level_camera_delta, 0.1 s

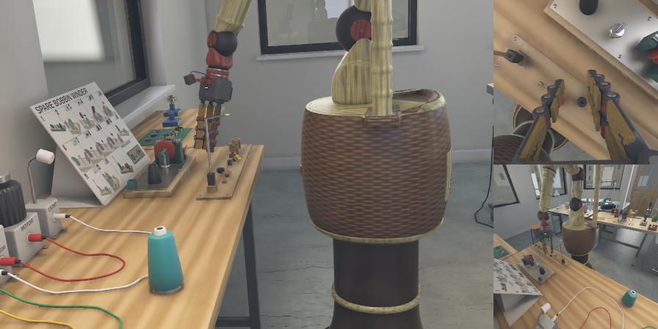R -137 366 1515, -23 96 -15, -55 0 84, 35. Base. Camera 471, -2 28 96, 100 7 0

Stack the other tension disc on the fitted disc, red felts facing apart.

R538520495500506499500 B500500500
